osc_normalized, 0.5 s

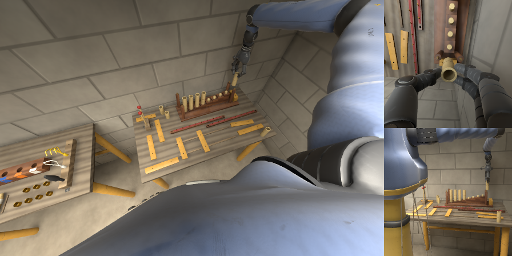R 866 -603 296, 1 0 -100, 100 7 1, 25, tips 0 -24 176, 15 23 178, -15 23 178. Base. Head -16 58. Camera 124 -29 923, 50 -14 -85, -28 -96 0

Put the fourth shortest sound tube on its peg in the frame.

[-0.006, 0.722, -0.123, 0.006, -0.010, -0.002, 0.87, 0.000, 0.000, 0.000, 0.000, 0.000, 0.000, 0.000, 0.000, 0.000, 0.000, 0.000, 0.000, 0.000, 0.000]
